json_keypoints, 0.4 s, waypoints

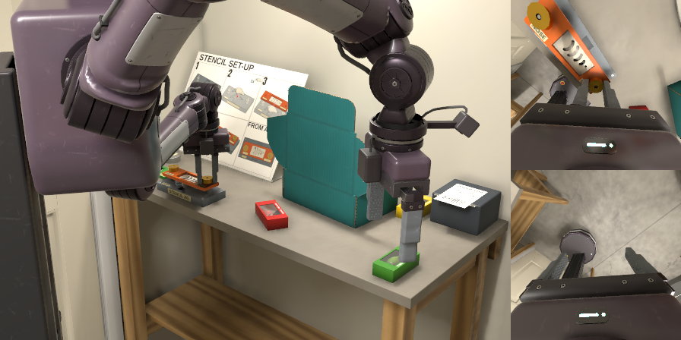R 418 -294 321, 0 0 -100, 0 -100 0, 110. L 275 546 62, 0 0 -100, 100 -6 0, 26. Base. Camera 91 -1088 753, 17 91 -38, 98 -19 -1
{"right": {"points": [418.7, -294.6, 441.2, 418.5, -229.5, 321.3, 418.5, -359.5, 321.1]}, "left": {"points": [274.6, 545.8, 181.5, 298.1, 544.7, 61.6, 251.9, 547.3, 61.5]}, "base": [0.0, 0.0, 0.000]}

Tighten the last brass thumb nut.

{"right": {"points": [418.6, -293.4, 441.5, 418.4, -228.3, 321.6, 418.4, -358.3, 321.4]}, "left": {"points": [274.9, 546.7, 182.6, 305.6, 545.0, 62.6, 244.5, 548.9, 62.6]}, "base": [-0.1, 0.1, 0.000]}
